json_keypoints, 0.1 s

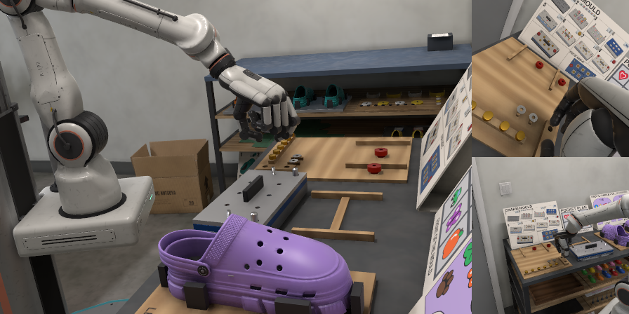R 519 -60 872, 1 0 -100, 93 -36 1, 13, tips 25 42 154, 24 91 156, 9 61 106, -14 57 94, -30 55 85. Base. Camera 481 -1199 1224, -3 95 -31, 99 0 -11
{"arm": {"points": [518.0, -59.9, 992.4, 503.6, -54.1, 872.3, 534.5, -66.1, 872.6], "thumb": [24.7, 41.9, 154.4], "index": [24.5, 91.3, 156.2], "middle": [8.9, 61.4, 105.6], "ring": [-14.3, 57.2, 94.1], "little": [-30.3, 55.4, 84.8]}, "base": [0.0, 0.0, 0.000]}

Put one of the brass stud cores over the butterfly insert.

{"arm": {"points": [522.9, -38.0, 989.0, 507.7, -31.5, 868.9, 539.1, -43.2, 869.0], "thumb": [24.9, 41.5, 154.9], "index": [24.3, 91.2, 156.1], "middle": [8.0, 61.6, 105.5], "ring": [-14.0, 57.2, 94.7], "little": [-29.8, 55.2, 85.2]}, "base": [0.0, -0.2, 0.000]}
